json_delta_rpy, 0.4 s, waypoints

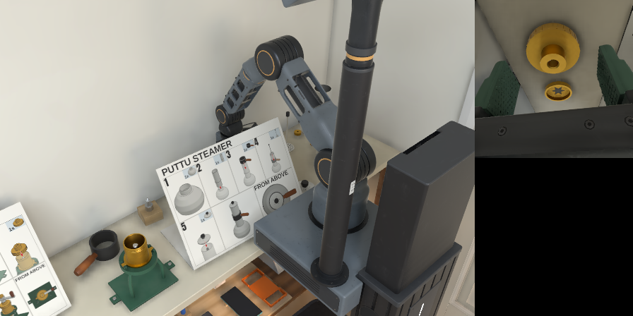R 520 -3 64, -1 1 -100, -100 -6 1, 84. Base. Camera -506 782 1040, 63 -50 -60, -63 -77 -2

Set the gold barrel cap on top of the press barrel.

{"arm": {"position": {"x": 1.2, "y": 9.3, "z": -49.8}, "rotation": {"roll": -0.4, "pitch": 0.2, "yaw": 0.4}}}
